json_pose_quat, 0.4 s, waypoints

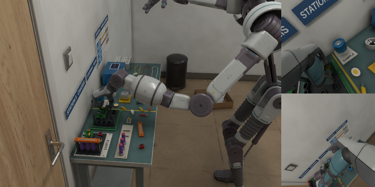R 603 26 1373, 46 73 -51, 70 -65 -30, 119, tips 21 -14 152, 30 130 154, 6 130 155. L 879 231 837, -1 -1 -100, -99 11 1, 12, tips 24 -36 133, 26 -81 135, 8 -54 90. Base. Camera 503 1615 1807, 10 -85 -52, -99 -11 -1
{"right": {"position": [0.603, 0.026, 1.373], "rotation": [0.312, -0.825, -0.278, -0.382], "gripper": 0.119, "thumb": [0.021, -0.014, 0.152], "index": [0.030, 0.130, 0.154], "middle": [0.006, 0.130, 0.155]}, "left": {"position": [0.879, 0.231, 0.837], "rotation": [0.006, 0.669, -0.743, 0.001], "gripper": 0.012, "thumb": [0.024, -0.036, 0.133], "index": [0.026, -0.081, 0.135], "middle": [0.008, -0.054, 0.090]}, "base": [0.000, 0.000, 0.000]}

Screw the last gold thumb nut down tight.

{"right": {"position": [0.603, 0.026, 1.372], "rotation": [0.312, -0.825, -0.277, -0.381]}, "left": {"position": [0.876, 0.230, 0.836], "rotation": [-0.003, 0.904, -0.427, 0.000], "gripper": 0.002, "thumb": [0.024, -0.041, 0.133], "index": [0.027, -0.073, 0.136], "middle": [0.008, -0.054, 0.092]}}
